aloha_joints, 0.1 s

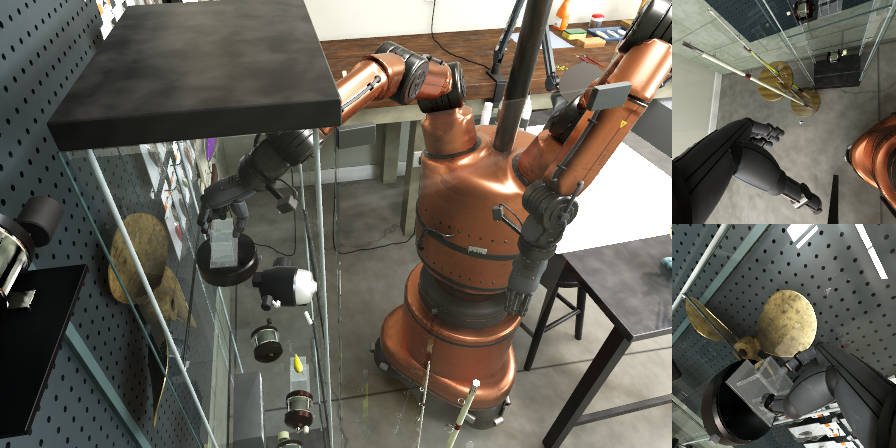R joints -19 62 -37 39 -29 55 59, 722 -239 458, 10 -16 -98, 69 -70 18, 19, tips 13 17 104, 13 60 105, 5 38 54, -8 35 49. L joints -9 29 -13 130 -50 22 50, 356 189 261, -50 -2 -86, -86 -12 50, 81, tips 13 10 103, 18 -89 104, 3 -89 105, -11 -90 102. Torso joints 199. Camera 1066 262 962, -61 -46 -65, -59 81 -2
[-0.150, 0.500, -0.233, 2.264, -0.878, 0.377, 0.868, 1.00, 0.013, 0.010, 0.103, 0.018, -0.089, 0.104, 0.003, -0.089, 0.105, -0.011, -0.090, 0.102, -0.330, 1.091, -0.646, 0.680, -0.498, 0.954, 1.023, 0.24, 0.013, 0.017, 0.104, 0.013, 0.060, 0.105, 0.005, 0.038, 0.054, -0.008, 0.035, 0.049, 0.199]

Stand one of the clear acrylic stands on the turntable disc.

[-0.150, 0.500, -0.233, 2.264, -0.878, 0.377, 0.868, 1.00, 0.013, 0.010, 0.103, 0.018, -0.089, 0.104, 0.003, -0.089, 0.105, -0.011, -0.090, 0.102, -0.330, 1.091, -0.646, 0.680, -0.498, 0.953, 1.023, 0.23, 0.013, 0.017, 0.104, 0.013, 0.061, 0.105, 0.005, 0.038, 0.054, -0.008, 0.035, 0.049, 0.199]
